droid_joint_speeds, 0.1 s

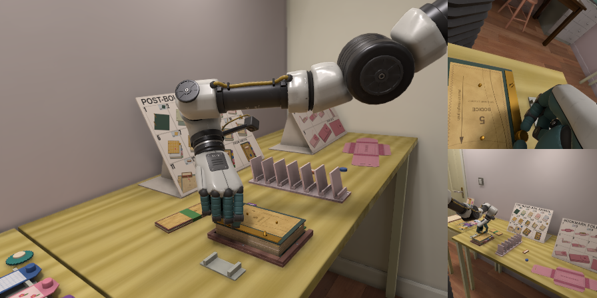R joints 46 20 41 48 -104 -113, 494 -333 814, 0 0 -100, -20 98 0, 4, tips 18 32 106, 18 59 109, 6 43 74, -9 40 66, -21 39 60. Torso joints 393. Base. Camera 541 181 1092, -8 -97 -25, -99 10 -5

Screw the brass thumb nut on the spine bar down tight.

[-0.76, 0.24, 1.24, 0.54, 0.54, 1.55, 0.98, 0.000, 0.000, 0.000, 0.000, 0.000, 0.000, 0.000, 0.000, 0.000, 0.000, 0.000, 0.000, 0.000, 0.000, 0.000, 0.000, 0.000, 0.000, 0.00]
